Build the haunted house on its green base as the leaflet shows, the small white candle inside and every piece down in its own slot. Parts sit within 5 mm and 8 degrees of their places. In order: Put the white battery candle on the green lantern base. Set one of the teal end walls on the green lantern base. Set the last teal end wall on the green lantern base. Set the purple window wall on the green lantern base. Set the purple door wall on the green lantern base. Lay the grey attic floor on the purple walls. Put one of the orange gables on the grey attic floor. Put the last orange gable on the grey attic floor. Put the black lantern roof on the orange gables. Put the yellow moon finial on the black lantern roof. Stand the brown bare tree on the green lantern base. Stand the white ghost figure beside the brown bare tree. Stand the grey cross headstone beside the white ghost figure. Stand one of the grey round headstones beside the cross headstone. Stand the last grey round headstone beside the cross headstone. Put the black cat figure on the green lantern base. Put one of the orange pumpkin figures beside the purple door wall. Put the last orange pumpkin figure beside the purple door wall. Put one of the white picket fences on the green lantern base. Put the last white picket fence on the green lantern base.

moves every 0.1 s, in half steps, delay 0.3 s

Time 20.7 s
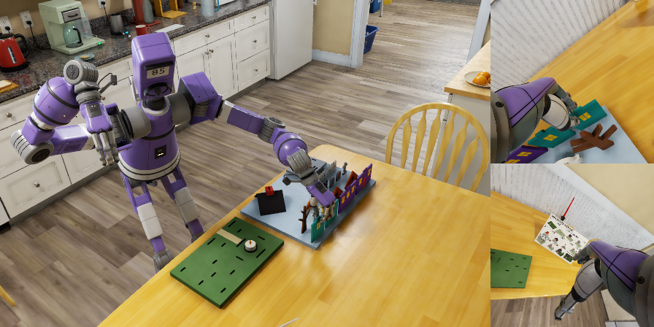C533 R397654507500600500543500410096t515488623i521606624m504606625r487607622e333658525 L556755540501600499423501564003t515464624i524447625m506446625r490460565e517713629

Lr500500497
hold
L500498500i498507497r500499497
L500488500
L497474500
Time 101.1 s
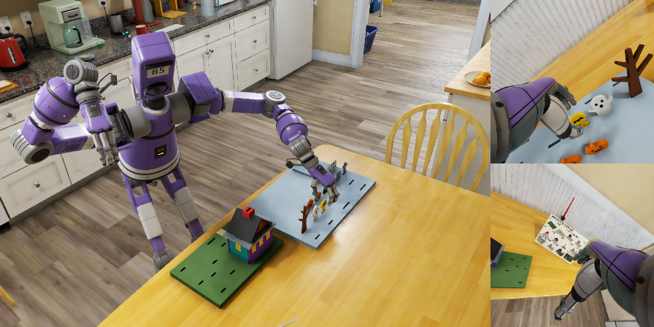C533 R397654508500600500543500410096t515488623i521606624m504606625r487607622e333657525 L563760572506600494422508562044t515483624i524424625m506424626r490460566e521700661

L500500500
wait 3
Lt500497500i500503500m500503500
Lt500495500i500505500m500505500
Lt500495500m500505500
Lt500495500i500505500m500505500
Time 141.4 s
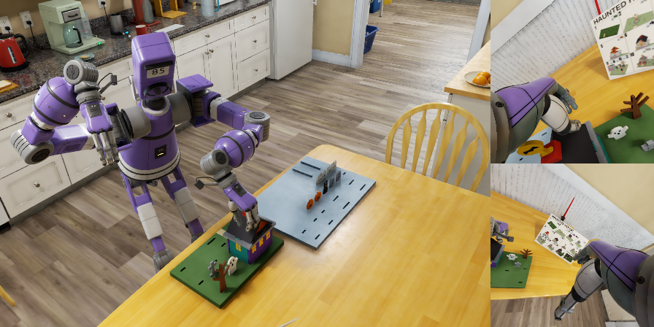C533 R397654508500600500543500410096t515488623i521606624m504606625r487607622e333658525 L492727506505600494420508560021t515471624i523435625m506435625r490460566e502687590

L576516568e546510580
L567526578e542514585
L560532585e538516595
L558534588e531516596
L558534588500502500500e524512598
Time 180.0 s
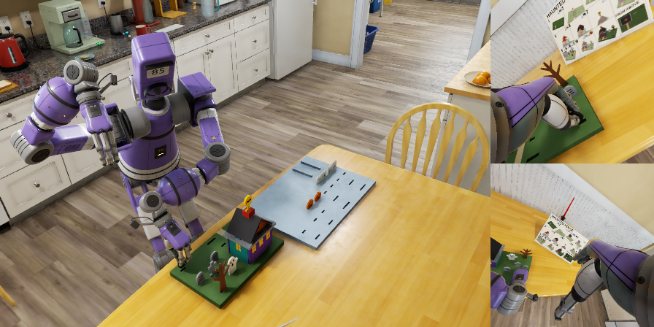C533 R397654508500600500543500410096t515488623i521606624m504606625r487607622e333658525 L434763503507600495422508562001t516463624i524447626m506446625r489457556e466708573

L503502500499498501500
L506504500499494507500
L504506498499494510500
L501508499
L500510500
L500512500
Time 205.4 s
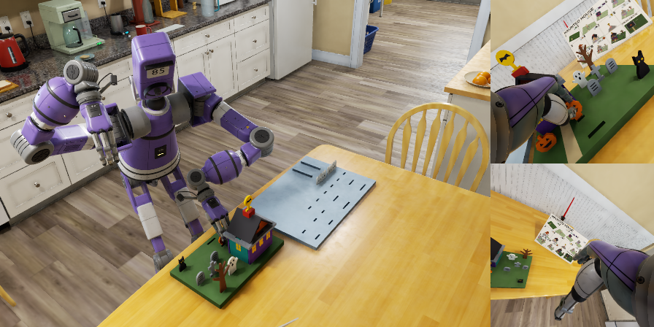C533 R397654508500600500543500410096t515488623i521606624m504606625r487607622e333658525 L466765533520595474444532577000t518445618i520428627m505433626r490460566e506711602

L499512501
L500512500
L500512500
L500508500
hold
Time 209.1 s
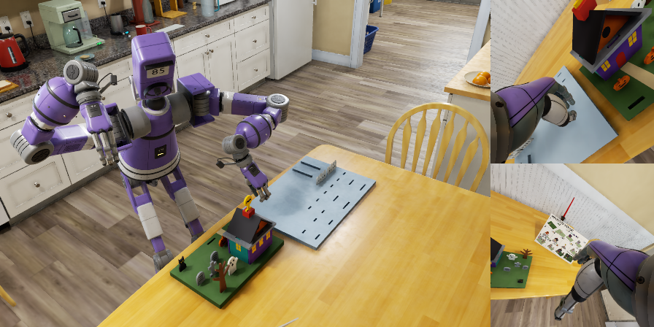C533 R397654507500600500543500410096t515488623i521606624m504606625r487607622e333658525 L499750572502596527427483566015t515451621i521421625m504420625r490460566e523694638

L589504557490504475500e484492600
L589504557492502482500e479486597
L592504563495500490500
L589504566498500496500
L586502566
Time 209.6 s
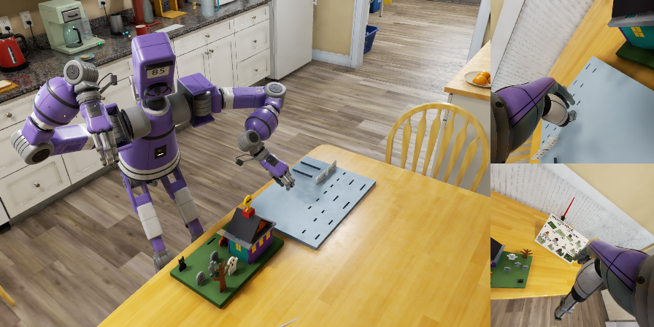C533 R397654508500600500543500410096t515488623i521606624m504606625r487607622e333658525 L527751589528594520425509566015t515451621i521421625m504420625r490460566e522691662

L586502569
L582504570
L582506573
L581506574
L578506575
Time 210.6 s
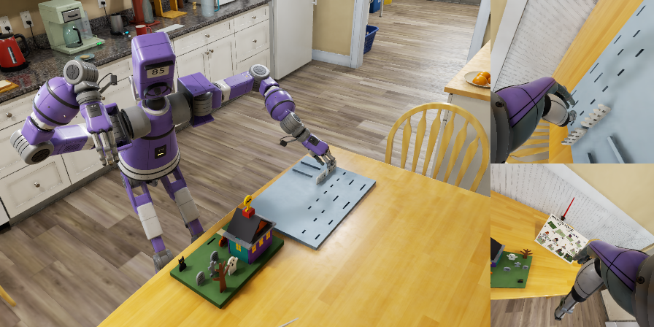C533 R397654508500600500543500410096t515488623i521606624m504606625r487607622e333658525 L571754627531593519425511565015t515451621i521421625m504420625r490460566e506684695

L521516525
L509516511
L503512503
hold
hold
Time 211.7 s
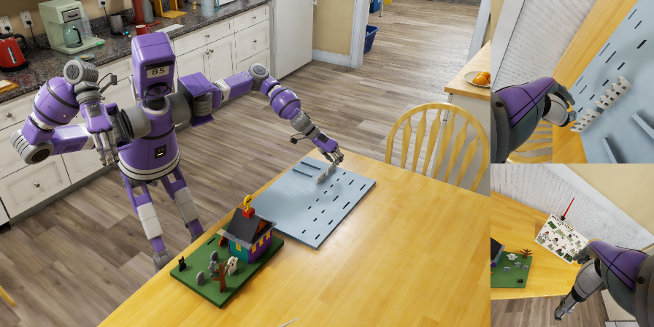C533 R397654508500600500543500410096t515488623i521606624m504606625r487607622e333658525 L581759638531593519425512565018t515455622i522422625m504422625r490460566e505684696

L500520500t500501500i500504500m500504500r500501500
L500510500
L500504500
Lt500502500i500502500
Lr500499500
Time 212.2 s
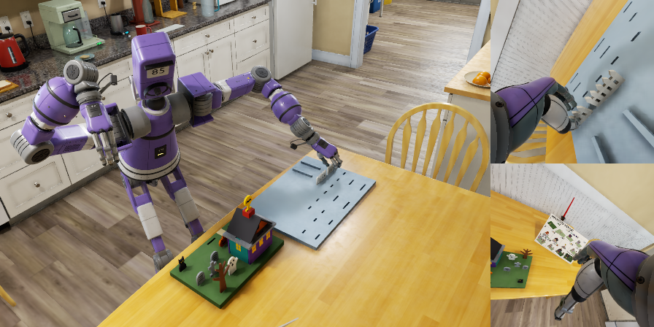C533 R397654508500600500543500410096t515488623i521606624m504606625r487607622e333658525 L581765637531593519425512565024t515467624i523428625m506428625r490460566e507685694

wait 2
Lt500496500i500505500m500505500
hold
Lt500496500i500505500m500505500
Lt500496500i500505500m500505500
Lt500496500i500505500m500505500
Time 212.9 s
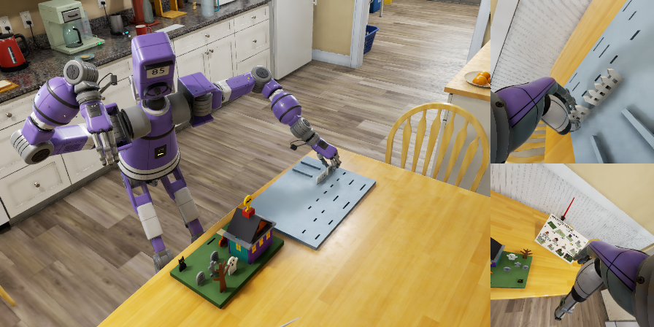C533 R397654508500600500543500410096t515488623i521606624m504606625r487607622e333658525 L581766637531593519425512565018t515470624i524437625m506437626r490460566e507685694

Lt500496500i500505500m500506500
Lt500496500i500505500m500506500
Lt500496500i500506500m500505500
Lt500496499i499502499m500501499
Lt501490496i499503498m499503497r500500498
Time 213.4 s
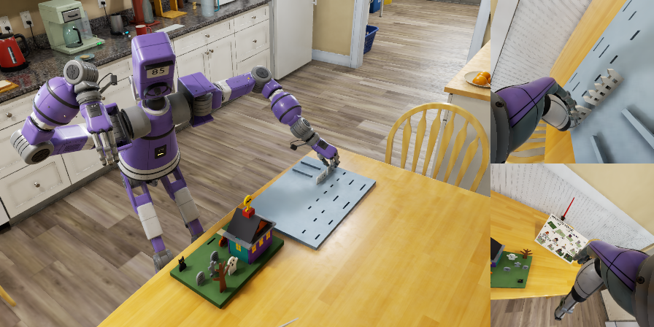C533 R397654508500600500543500410096t515488623i521606624m504606625r487607622e333658525 L581766637531593519425512565004t515464624i524444626m506445626r490460566e507685694

Lt502485494i498505497m499505496r500500497
Lm499506496r500500497
Li498507497m500507497r500500497
L500494500r500500497
L500482500r500500497
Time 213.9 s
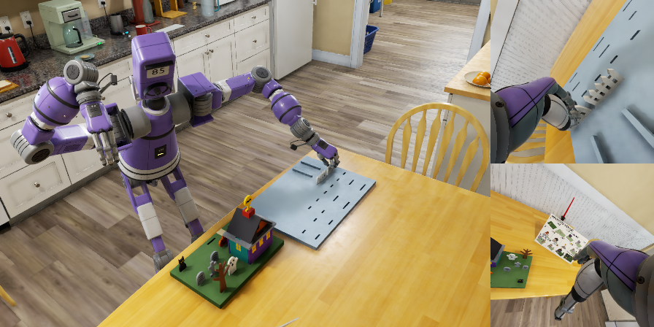C533 R398654508500600500543500410096t515488623i521606624m504606625r487607622e333658525 L581766637531593519425512565001t515462624i524446625m506446625r490459564e507685694

L497466500
L493452505t501487496r500499497
L476450508
L452458508e463490540
L430472493501500501500r500499498
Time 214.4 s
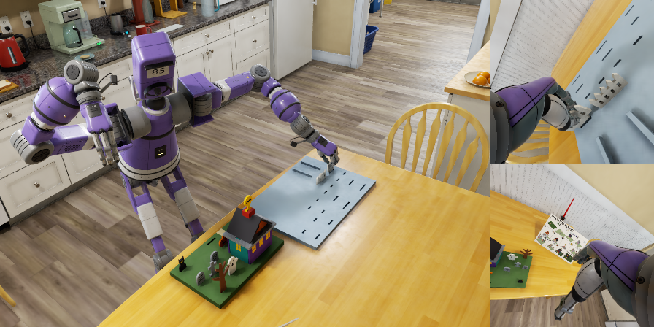C533 R398654508500600500543500410096t515488623i521606624m504606625r487607622e333658525 L581763637531593519425512565001t515462624i523446625m506446625r490459560e506684695

L418486468503498503500
L414496446503498506500
L416500429505498507500
L419502423506496508500
L425502423506496508500
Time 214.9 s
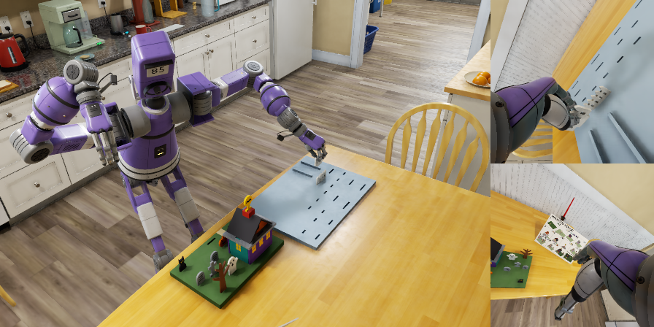C533 R397654508500600500543500410096t515488623i521606624m504606625r487607622e333657525 L565753634530593520425510565001t515462624i523446625m506446625r490458556e499682702

L422502420506496508500
L422500420506496508500
L423500421507496510500
L423500421507498510500
L423500424507498507500
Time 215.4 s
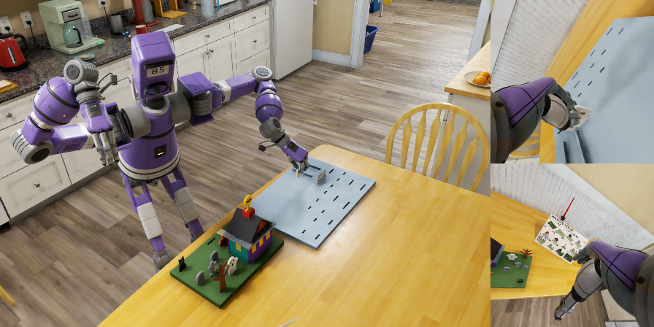C533 R397654508500600500543500410096t515488623i521606624m504606625r487607622e333657525 L543753614523594525422502563001t515462624i523446625m507446625r490458556e509684691

L419500426506498505500
L415500427e529520386
L415500430497502497500e519516387
L415498430494504492500e509520381
L412498433494504492500e498524376
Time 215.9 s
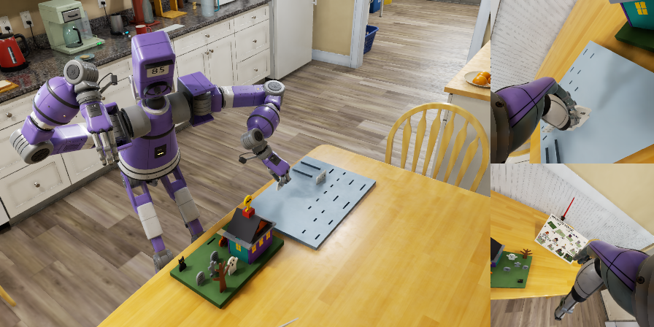C533 R398654508500600500543500410096t515488623i521606624m504606625r487607622e333657525 L522753593516594531421494561001t515462624i523446625m507446625r490458556e521691666

L409500433494504492500e488530375
L409502433493504493500e476518372
L411504434494504495500e466496368
L411506434495504493500e455476363
L417508440495504493500e445470374
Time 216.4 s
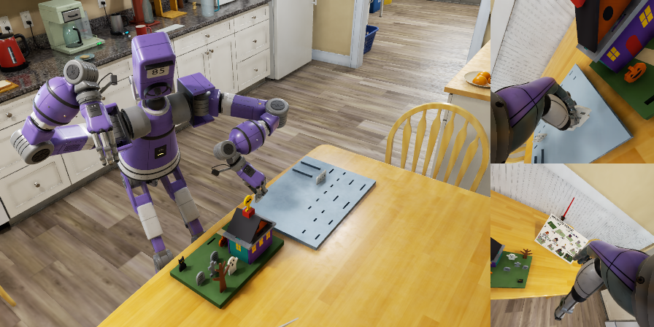C533 R397654508500600500543500410096t515488623i521606624m504606625r487607622e333658525 L501753577523594526422501563001t515462624i523446625m507446625r490458556e522697634

L427510449494502495500e445470398
L439518460e447476419
L456526471497502497500e454488441
L475528483e469494463
L490524493e482496481
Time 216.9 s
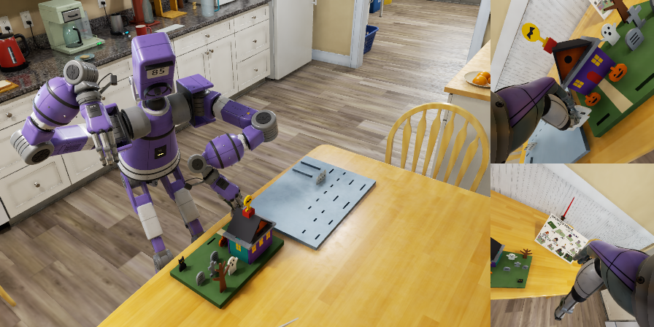C533 R397654507500600500543500410096t515488623i521606624m504606625r487607622e333658525 L477755559530593520425510565001t515462624i523446625m507446625r490458556e510692600

L499516499e495494493
L500508500t500487495i499506498m499507496r500499500
hold
hold
hold
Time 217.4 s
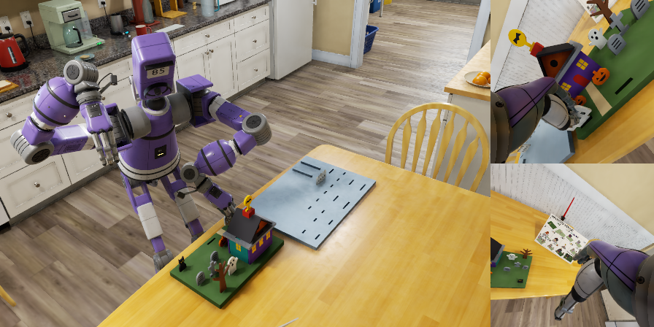C533 R397654508500600500543500410096t515488623i521606624m504606625r487607622e333658525 L473761556531593519425512565001t515462624i523446625m507446625r490458556e502690591

L501500499503500500500
L503502497510502501500e494488495
L503504497511502502500
L501508499e491486492
L500512500e490490491
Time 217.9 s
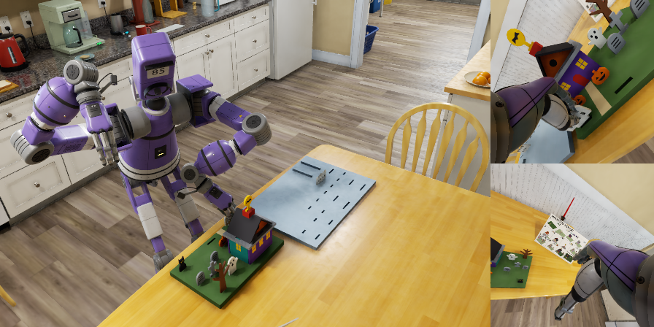C533 R397654508500600500543500410096t515488623i521606624m504606625r487607622e333658525 L473762556531593521425510566001t515462624i523446625m506446625r490457556e502690591

L500510500
L500512500500500500500
L500512500
L500510500
hold
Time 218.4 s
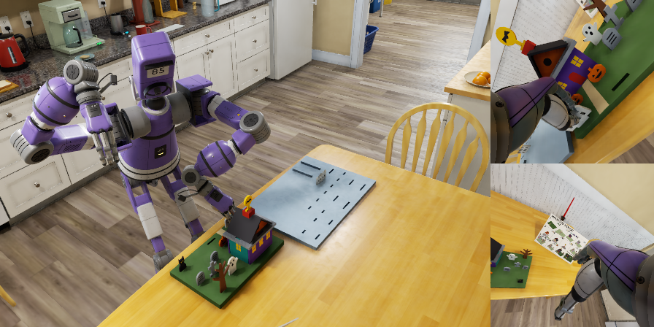C533 R397654508500600500543500410096t515488623i521606624m504606625r487607622e333658525 L473764555530592524426507567001t515462624i523446625m506446625r490457556e501687589

hold
Lt501488496m500506497
Lt500495498i500502499m500503499
L500498500t500501500i500499500m499500500
L500496500t500501500m500499500
L500486500t500501500i500498500m500498500
L501474501t500502500i500498500m500498500
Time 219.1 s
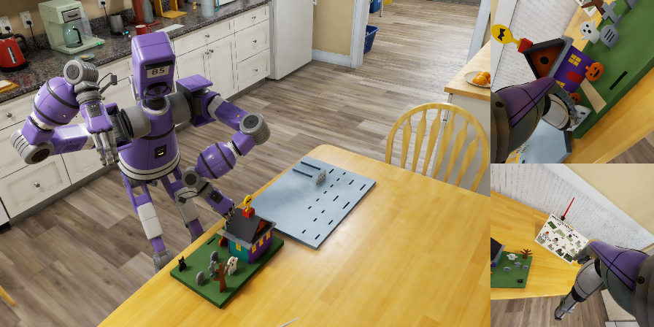C533 R397654508500600500543500410096t515488623i521606624m504606625r487607622e333658525 L473766555530592524426507567002t515463624i523446625m506446625r490457556e501689589

L504458504501500501500t500504500i500496500m500496500e503452503
L512446511502498504500t500507500i500491500m500491500r500502504e512434514
L531446526502496507500r500501505e531442540
L554456544500496508500r500501505
L572476558500496511500r500501505
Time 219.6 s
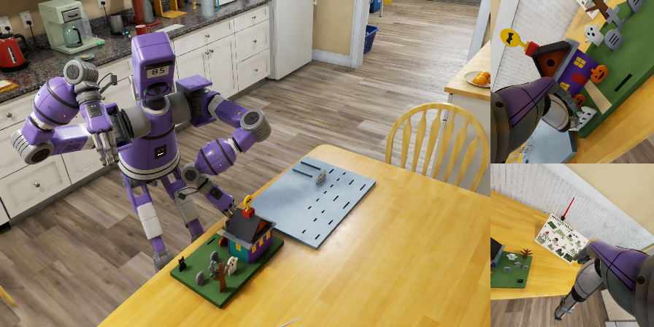C533 R398654508500600500543500410096t515488623i521606624m504606625r487607622e333658525 L474760556530592525426506567008t514466624i524442625m506443625r490457556e501684590

L586490566502496513500r500501504
L592500565502496515500r500501504
L592504563502494515500
L596504561499494516500
L597502557496496516500
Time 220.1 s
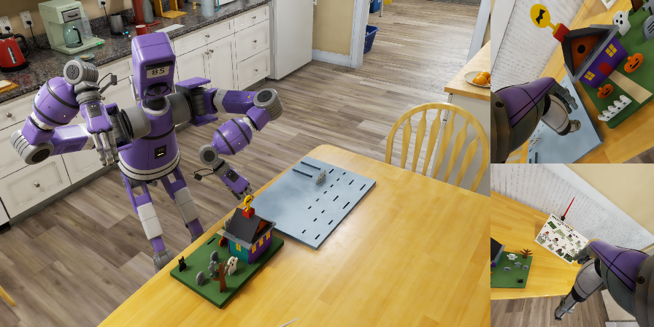C533 R398654508500600500543500410096t515488623i521606624m504606625r487607622e333658525 L488751568521594526423499564022t514472624i524435625m506435625r490459564e516674611

L603502556494498516500
L601500552491498513500
L603498554488498508500
L601498555485500505500
L599498555483500501500
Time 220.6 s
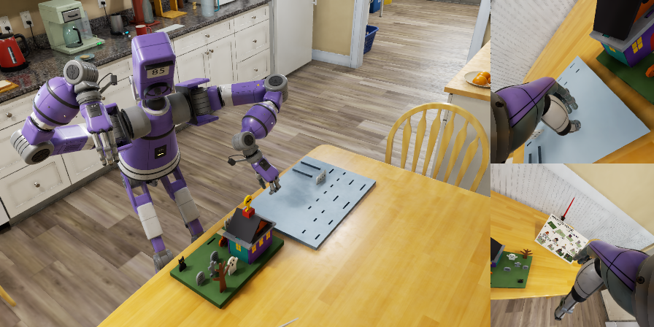C533 R398654508500600500543500410096t515488623i521606624m504606625r487607622e333658525 L513752584505597525422489562022t514472624i524435625m506435625r490460566e524678652

L597500557483500498500
L595502560483500495500
L590504564484500494500
L585510567486500495500e458530554
L579516567486500495500e465524544
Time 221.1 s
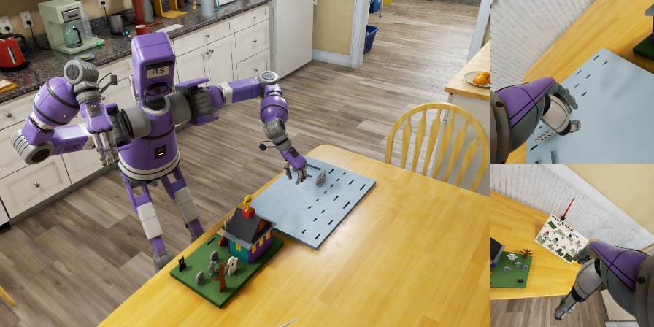C533 R397654508500600500543500410096t515488623i521606624m504606625r487607622e333658525 L540751598501599511422494563022t514472624i524435625m506435625r490460566e515686682

L569528561488500495500e474518528
L552542550491500495500e486508515
L531548528493500496500e500498500
L512550514e509492490
L503538503e512492487
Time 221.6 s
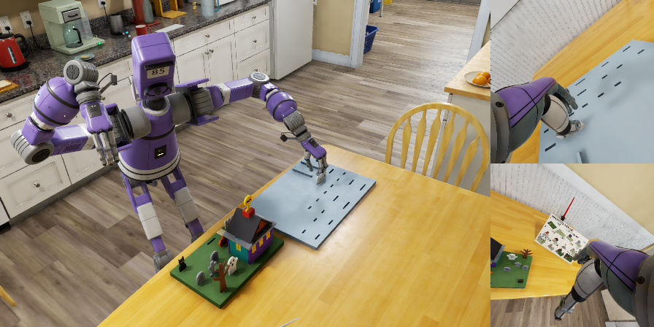C533 R397654508500600500543500410096t515488623i521606624m504606625r487607622e333658525 L562755615505600498422505563022t514472624i524435625m506435625r490460566e505692696

L500528500e509494490
L499512499e504496496
hold
hold
hold
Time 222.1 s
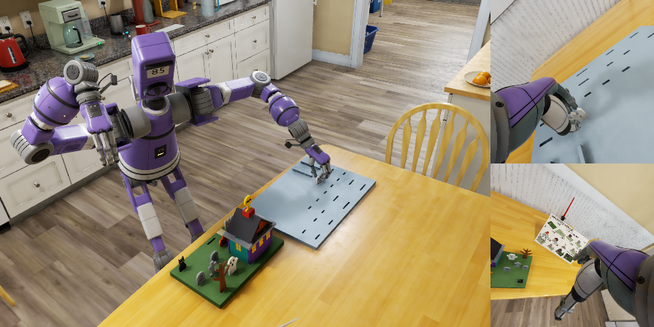C533 R397654507500600500543500410096t515488623i521606624m504606625r487607622e333658525 L566766619507600495423508563022t514472624i524435625m506435625r490460566e506691694

Lt501496500i500505500m500505500
hold
Lt500496500i500505500m500505500
Lt500497500i500505500m500505500
Lt500497500i500505500m500505500
Lt500497501i500505500m500505500
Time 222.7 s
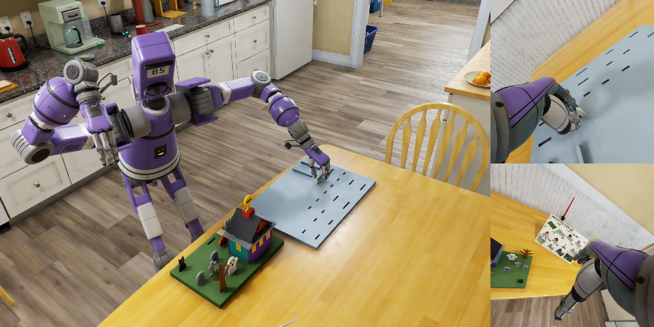C533 R397654508500600500543500410096t515488623i521606624m504606625r487607622e333658525 L566767619507600495422508563016t515469624i524438625m506439626r490460566e506691694

Lt500497501i500506500m500506500
Lt500496500i500506500m500505500
Lt500497499i500501499m500501499
L500502500t501491497i499502498m500502498r500500499
Lt501486495i498504497m500505496r500500497
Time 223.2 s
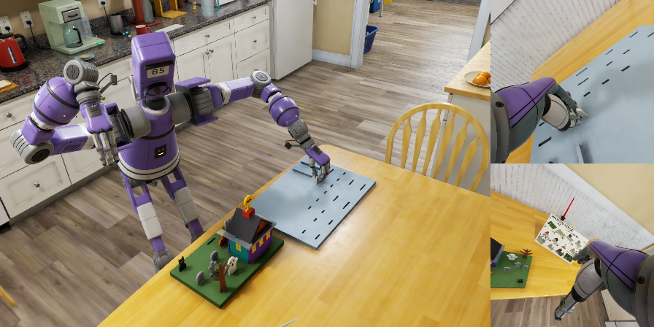C533 R397654508500600500543500410096t515488623i521606624m504606625r487607622e333658525 L566767619507600495422508563004t515465625i524445626m506446626r490460566e506691694

Lt501485494i498507497m500507496
Lt501486495r500500497
Lr500500497
hold
Lr500500497
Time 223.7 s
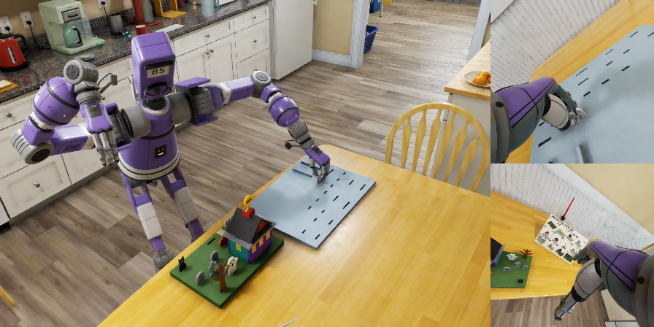C533 R397654508500600500543500410096t515488623i521606624m504606625r487607622e333658525 L566767619507600495422508563001t515463624i523446625m507446625r490460564e507691694

hold
L500494500r500499497
L500482500
L497466497
L488454492r500499498
L472450477501500501500
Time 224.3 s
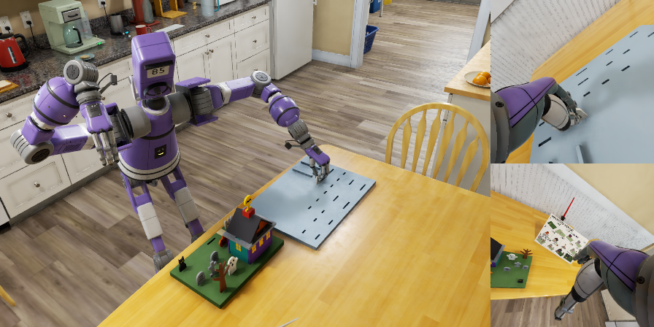C533 R397654508500600500543500410096t515488623i521606624m504606625r487607622e333658525 L566766619507600495422508563001t515463624i523446625m507446625r490459559e506691694

L450456460503500506500
L430464444505500507500
L418474436505500507500
L414484434505500507500
L412490433506500508500
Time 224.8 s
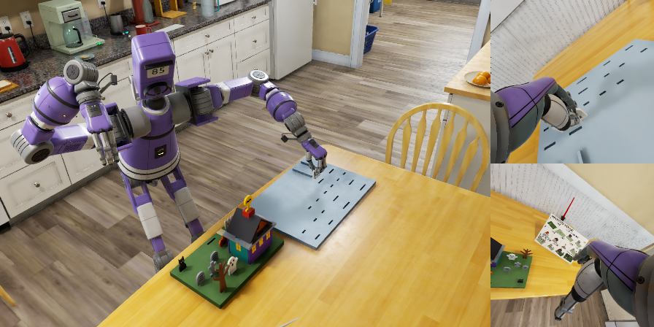C533 R397654508500600500543500410096t515488623i521606624m504606625r487607622e333658525 L560755614505600496422506563001t515463624i523446625m507446625r490458556e505690696

L411490432506500508500
L409492433507500507500
L410494436506500508500
L407492436506502508500e540476412
L408492437506502508500e535470402
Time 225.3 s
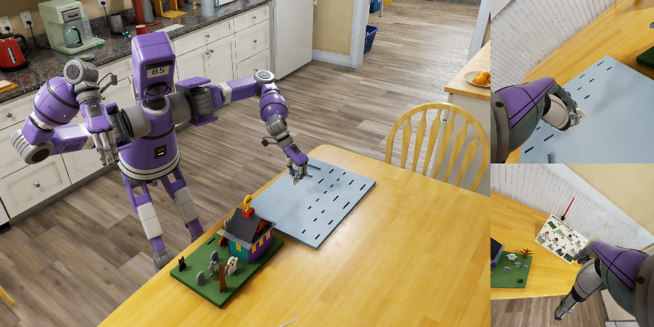C533 R397654508500600500543500410096t515488623i521606624m504606625r487607622e333658525 L539751598500600500422499562001t515463624i523446625m507446625r490458556e513687686

L409490433506500508500
L409492433
L411492432499500499500t502487496m498508496r500499500
L408492432495500493500e501482368
L411494432494500492500e490484366
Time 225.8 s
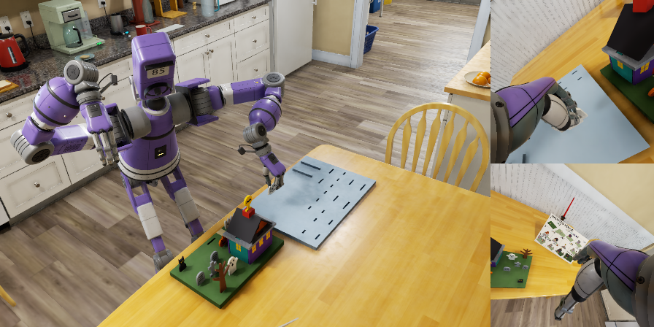C533 R398654508500600500543500410096t515488623i521606624m504606625r487607622e333658525 L515749581493600506423491563001t515463624i523446625m507446625r490458556e522681661

L411494429493502493500e479492369
L414498431493500493500t502486495i499506498m500506497e466496371
L412498430493500493500
L414504431494500495500
L411510429494502495500e434514385
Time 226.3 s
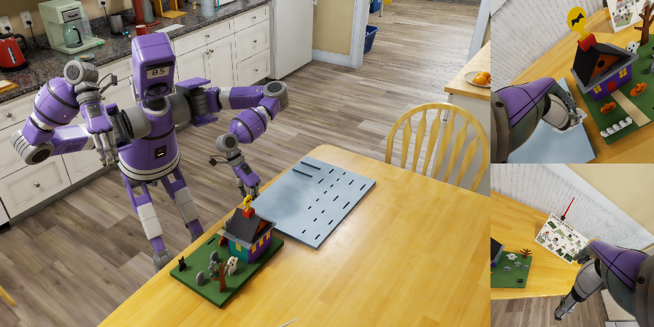C533 R397654507500600500543500410096t515488623i521606624m504606625r487607622e333658525 L491747563496600504422495562001t515463624i523446625m505447625r490457556e522677627

L414516431495500493500e425516393
L419524437494500495500e422522407
L433534446494500495500
L450542460496502496500
L471546476497502497500
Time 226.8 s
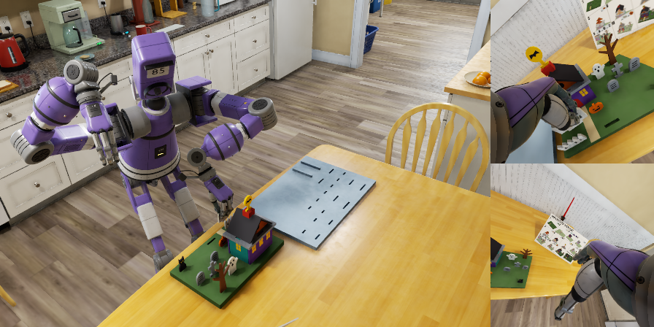C533 R398654508500600500543500410096t515488623i521606624m504606625r487607622e333657525 L468748544503600498422503563001t516463624i524446625m506447625r490457556e506679595

L485544489t500487495i498507497
L496532496497500500500
L500518500
L501508501
hold
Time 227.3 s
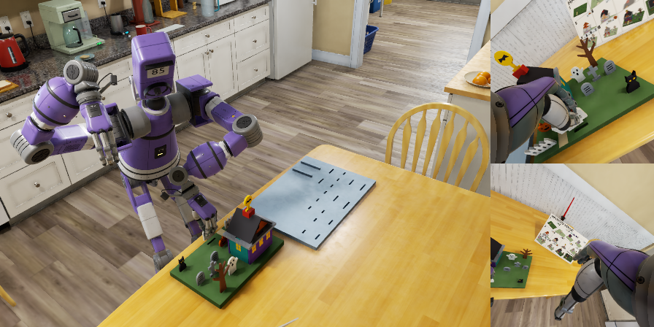C533 R397654508500600500543500410096t515488623i521606624m504606625r487607622e333658525 L454759532507600495422508563001t516463624i524446625m506447625r490457556e494688583

L500500500
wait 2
L501500499501502501500
L503502497506508505500e510490507
L506506497507508507500
L504508498
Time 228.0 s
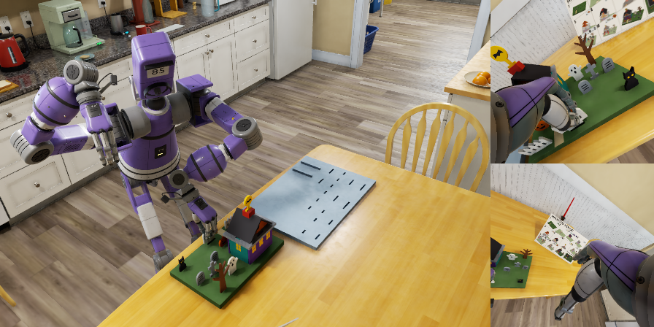C533 R397654508500600500543500410096t515488623i521606624m504606625r487607622e333658525 L454762532506600494423509563001t515463624i523447625m506447625r490457556e494690583

L500510500
L499512501
L500512500
L500512500
L500510500
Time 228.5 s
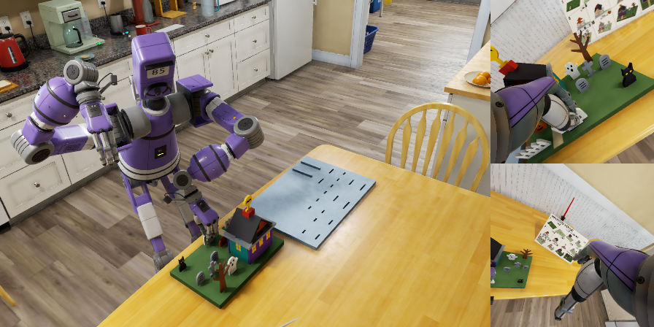C533 R397654508500600500543500410096t515488623i521606624m504606625r487607622e333658525 L454763532503600498425504566001t515463624i523447625m506447625r490457556e495689584

hold
hold
Lt500488496i499506498
L500498500t500494498i500503499m500502499
Lt500501500i500499500m500499500
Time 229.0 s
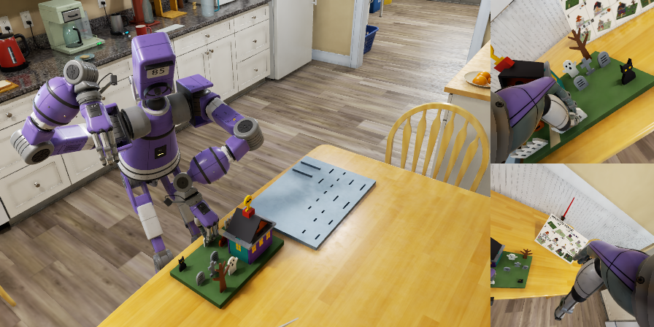C533 R397654508500600500543500410096t515488623i521606624m504606625r487607622e333658525 L454766532503600498425504566001t515463624i523447625m506447625r490457556e495691584

L500496500t500501500
L500486500t500501500i499498500m500499500
L500474500t500502500i500498500m500498500
L500452500t500504500i500496500m500496500e507466504
L500434500t500507500i500491500m500490500r500502504e509454505
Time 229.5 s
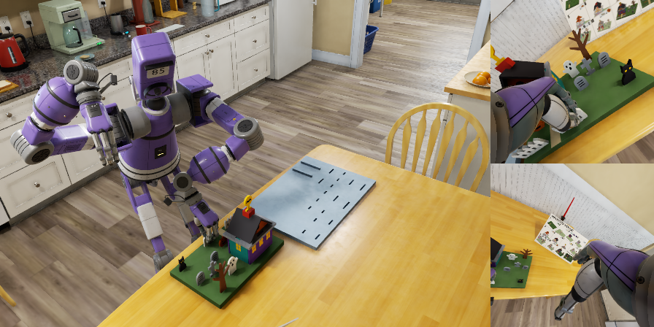C533 R397654508500600500543500410096t515488623i521606624m504606625r487607622e333658525 L454765532503600498425504566004t515465624i524445625m506446625r490457556e495691584

L500416500t500505500i500492500r500501505e509448508
L500410500r500501505e507446510
L500418500m501498500r500501505e505448510
L500430500501500501500r500501505
L499446499r500501504
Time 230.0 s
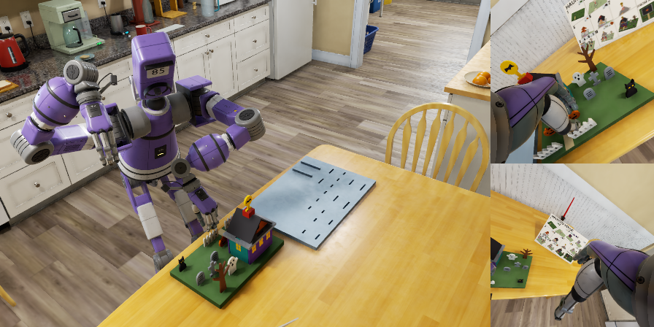C533 R397654508500600500543500410096t515488623i521606624m504606625r487607622e333658525 L454748532503600497425504566020t515471624i523436625m506436625r490458560e497682585

L500462500
L500482500
hold
hold
hold
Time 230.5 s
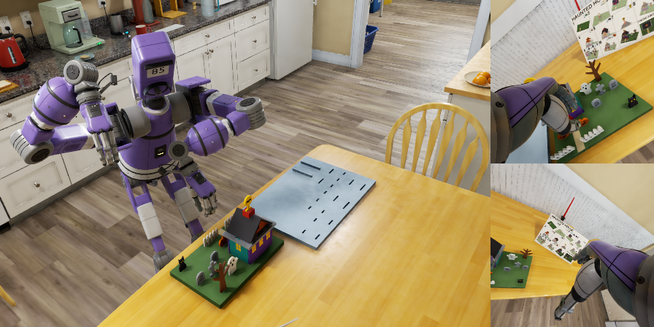C533 R398654508500600500543500410096t515488623i521606624m504606625r487607622e333657525 L454734532502600498425503566022t515472624i523435625m507435625r490460566e498672588

hold
hold
hold
hold
hold
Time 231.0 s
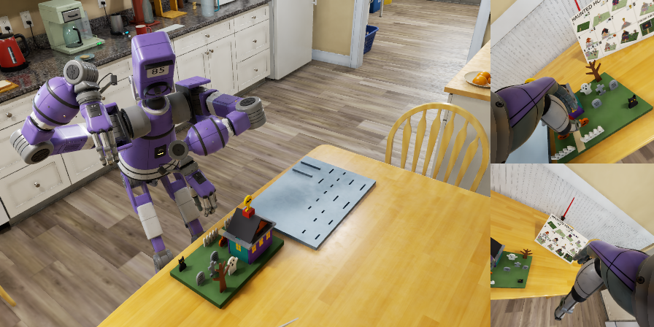C533 R397654508500600500543500410096t515488623i521606624m504606625r487607622e333657525 L454733532502600498425503566022t515472624i523435625m507435625r490460566e498672588

hold
hold
